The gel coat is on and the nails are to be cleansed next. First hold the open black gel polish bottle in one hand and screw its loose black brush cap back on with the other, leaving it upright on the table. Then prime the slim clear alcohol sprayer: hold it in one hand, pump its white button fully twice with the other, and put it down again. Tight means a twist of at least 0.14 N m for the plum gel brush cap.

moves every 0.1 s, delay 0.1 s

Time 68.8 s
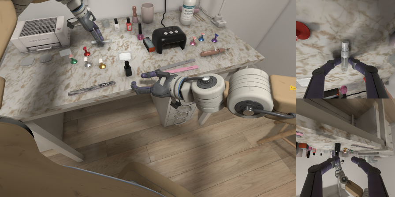C555 R497588325431543558436500423030t500476646i500522647e593541259 L445600405526594522474484595015t500514647i500482646e430525328

hold
hold
Li500512497
hold
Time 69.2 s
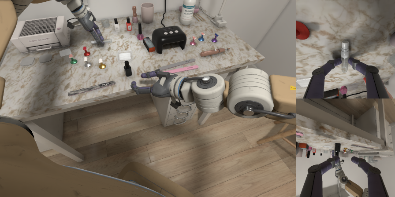C555 R497588325431543558436500423030t500476646i500522647e593541259 L445600405526594523475484595013t500513646i500483645e430525328

hold
L500500498500500500500t500485493i500522491
Lt500477488i500533483
Lt500476486i500534481
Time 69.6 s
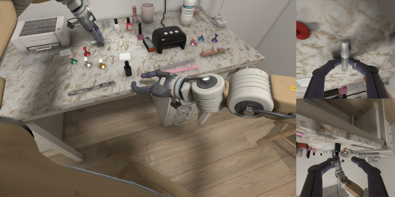C555 R497588325431543558436500423030t500476646i500522647e593541259 L445600405527594522475485595013t500513645i500484645e430525328

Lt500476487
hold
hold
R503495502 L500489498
